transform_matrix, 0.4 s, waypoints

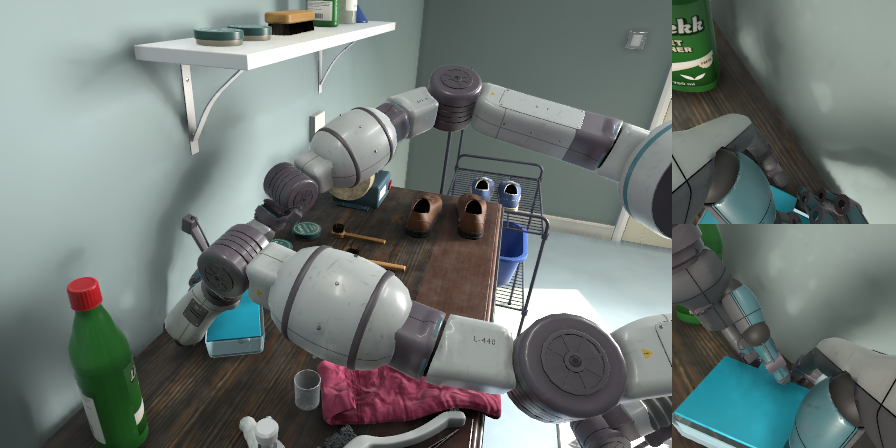R 980 -206 35, -1 26 -97, 100 4 0, 119, tips 21 -17 150, 30 133 152, 6 132 154. L 1039 -161 49, -5 -79 -61, -66 -43 62, 20, tips 21 -30 153, 23 -86 155, 8 -55 93. Camera 899 553 597, -13 -88 -46, -99 13 3
right matrix: -0.034 0.999 -0.013 0.980 0.966 0.036 0.256 -0.206 0.257 -0.004 -0.966 0.035; gripper: 0.119; thumb: 0.021 -0.017 0.150; index: 0.030 0.133 0.152; middle: 0.006 0.132 0.154
left matrix: 0.752 -0.657 -0.051 1.039 -0.430 -0.431 -0.793 -0.161 0.499 0.618 -0.607 0.049; gripper: 0.020; thumb: 0.021 -0.030 0.153; index: 0.023 -0.086 0.155; middle: 0.008 -0.055 0.093

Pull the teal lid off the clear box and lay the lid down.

right matrix: -0.034 0.999 -0.013 0.980 0.966 0.036 0.256 -0.206 0.257 -0.004 -0.967 0.035; gripper: 0.115; thumb: 0.021 -0.009 0.154; index: 0.030 0.127 0.154; middle: 0.006 0.124 0.155
left matrix: 0.752 -0.657 -0.053 1.030 -0.431 -0.430 -0.793 -0.161 0.498 0.619 -0.607 0.049; thumb: 0.022 -0.030 0.153; index: 0.023 -0.085 0.155
